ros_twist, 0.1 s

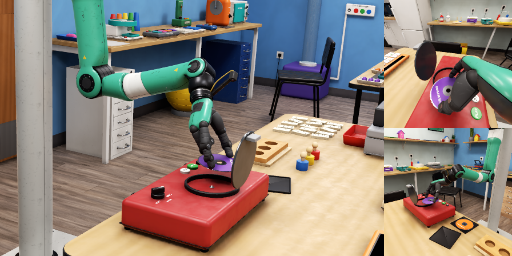R 623 -126 142, 51 0 -86, -3 -100 -1, 59, tips 22 5 153, 21 114 155, 9 55 79. Camera 1215 -1502 626, -43 86 -26, 89 46 6

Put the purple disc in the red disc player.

twist: {linear: {x: 0.028, y: -0.173, z: -0.037}, angular: {x: -0.01, y: 0.00, z: 0.06}}
gripper: {position: 0.045}
thumb: {thumb_x: 0.000, thumb_y: 0.000, thumb_z: 0.000}
index: {index_x: 0.000, index_y: 0.000, index_z: 0.000}
middle: {middle_x: 0.000, middle_y: 0.000, middle_z: 0.000}
